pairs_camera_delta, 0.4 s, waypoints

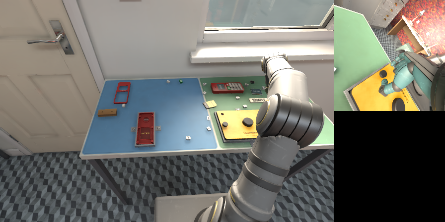R 406 36 618, 0 67 75, 38 69 -61, 28, tips 13 11 91, 13 67 91, 6 37 62. Base. Head -3 48. Camera 1327, 0 -67 -74

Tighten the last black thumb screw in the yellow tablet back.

position x=+1 y=-21 z=-43 rotation rx=+0.1 ry=-14.5 rz=-16.4 grip=-1 thumb thumb_x=+0 thumb_y=+0 thumb_z=-1 index index_x=+0 index_y=+0 index_z=+0 middle middle_x=+0 middle_y=+0 middle_z=+0 | base forward=+0 left=+0 turn_left=+0.0 | head pan=-0.2 tilt=+0.0
